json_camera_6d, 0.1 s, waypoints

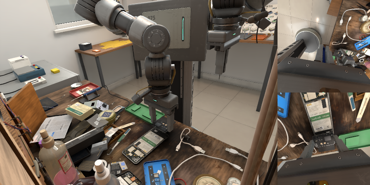R 81 109 588, 11 88 47, -68 -27 68, 65. L 256 -73 519, 11 88 47, -72 39 -57, 8. Base. Camera 425, -11 -88 -47
{"right": {"position": [0.081, 0.109, 0.588], "rotation": [-0.723, 0.395, -0.567, -0.682, -0.274, 0.678], "gripper": 0.065}, "left": {"position": [0.256, -0.073, 0.519], "rotation": [0.684, 0.273, -0.677, -0.721, 0.393, -0.570], "gripper": 0.008}, "base": [0.000, 0.000, 0.000]}

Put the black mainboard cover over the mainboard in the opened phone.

{"right": {"position": [0.061, 0.120, 0.574], "rotation": [-0.728, 0.392, -0.563, -0.676, -0.274, 0.684], "gripper": 0.058}, "left": {"position": [0.256, -0.073, 0.519], "rotation": [0.681, 0.276, -0.678, -0.724, 0.393, -0.567], "gripper": 0.000}, "base": [0.000, 0.000, 0.001]}
